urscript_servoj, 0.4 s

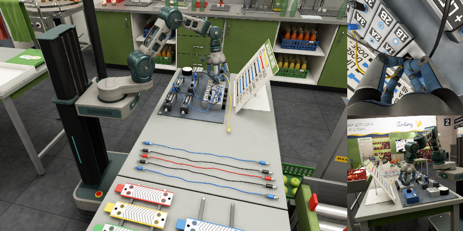R joints -22 -19 34 86 29 57 -69, 610 269 919, 17 -20 -96, 10 98 -18, 9, tips 0 -19 156, 9 0 154, 0 9 154, -18 0 156. Torso joints 567. Base. Camera 572 -1043 1584, -14 80 -59, 99 17 -1
servoj([-0.3892, -0.3272, 0.5908, 1.4956, 0.5049, 0.9964, -1.2037])
rq_move(241)
set_thumb([0.000, -0.019, 0.156])
set_index([0.009, 0.000, 0.154])
set_middle([0.000, 0.009, 0.154])
set_ring([-0.018, 0.000, 0.156])
set_torso([0.567])
set_base([0.000, 0.000, 0.0000])

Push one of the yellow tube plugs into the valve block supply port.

servoj([-0.3871, -0.3244, 0.5968, 1.4949, 0.4947, 0.9979, -1.1980])
rq_move(209)
set_thumb([0.000, -0.024, 0.157])
set_index([0.024, 0.000, 0.157])
set_middle([0.000, 0.024, 0.157])
set_ring([-0.024, 0.000, 0.157])
set_base([0.000, 0.000, -0.0002])
